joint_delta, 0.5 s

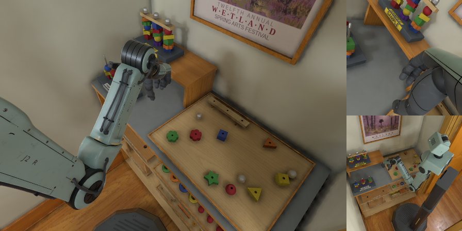R joints 6 1 128 6 -92 -7, 532 -5 178, 0 1 -100, 100 6 0, 47, tips 20 23 148, 31 89 150, 8 89 149, -13 49 80. Torso joints 833. Base. Camera 55 -283 678, 59 25 -76, 39 -92 0

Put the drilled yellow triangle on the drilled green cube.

R674452508534531438500t500500500i500500500m500500500r500500500 B500500500
